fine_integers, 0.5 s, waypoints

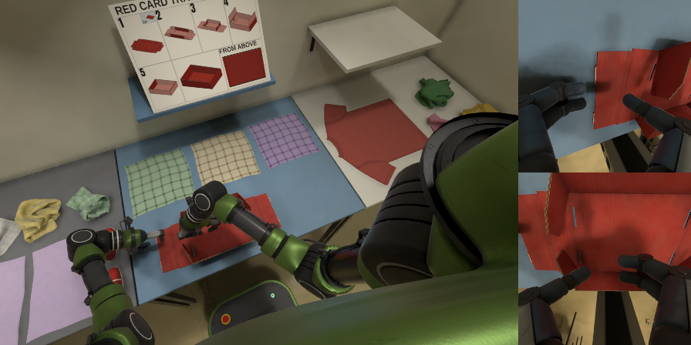R 408 49 90, 0 0 -100, 6 -100 0, 34, tips 0 -26 129, 12 25 131, -12 25 131. L 457 220 30, -2 -37 -93, -5 -93 37, 46, tips 0 32 130, 12 -31 130, -12 -31 130. Base. Camera 94 -26 939, 46 -21 -86, -41 -91 0
40823,4899,9002,31382,896,73,3394,0,-2598,12909,1151,2497,13102,-1152,2515,13052,45747,21979,2955,27570,-713,-168,4591,0,3216,12951,1152,-3089,13020,-1152,-3081,13025,0,0,0

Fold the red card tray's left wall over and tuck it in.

39362,12133,7757,31356,2400,25,3402,0,-2576,12901,1152,2468,13091,-1152,2486,13041,47036,21953,2197,26173,-651,-139,4605,0,3201,12892,1151,-3117,12989,-1151,-3089,13016,-5,-1,0
